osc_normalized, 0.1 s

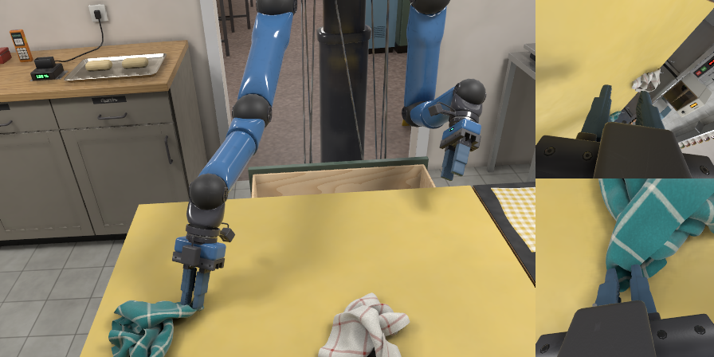R 801 -421 820, 52 -21 -83, -38 -93 0, 18. L 512 182 906, 75 -35 -56, 66 26 71, 33. Base. Camera 1492 -210 1547, -84 -4 -54, -1 100 -7

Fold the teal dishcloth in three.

[0.005, 0.011, -0.001, 0.000, 0.000, 0.000, 0.69, 0.000, 0.000, 0.000, 0.000, 0.000, 0.000, 0.29, 0.000, 0.000, 0.000]
